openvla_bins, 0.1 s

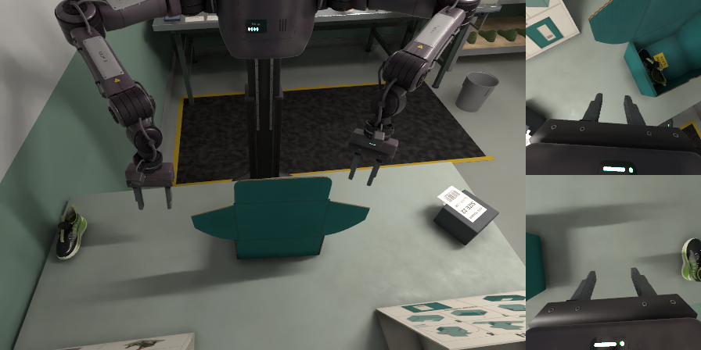R -294 79 854, -6 83 55, -99 1 -13, 64. L 264 7 840, -16 86 48, -89 -33 30, 39. Base. Camera 839, -1 -66 -75

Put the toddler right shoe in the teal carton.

109 128 128 127 126 128 159 128 128 128 128 128 128 90 128 128 128
